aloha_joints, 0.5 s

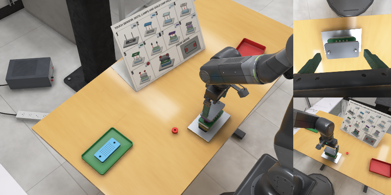R joints 8 23 110 0 48 -10, 401 -115 912, 0 0 -100, -2 100 0, 110. Torso joints 421. Base. Camera 133 565 1863, 40 -45 -80, -75 -66 0
[0.144, 0.404, 1.911, 0.004, 0.829, -0.169, 1.00, 0.421, 0.000, 0.000, 0.000]

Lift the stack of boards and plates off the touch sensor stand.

[0.140, 0.491, 1.951, -0.004, 0.698, -0.151, 1.00, 0.421, 0.000, 0.000, 0.000]
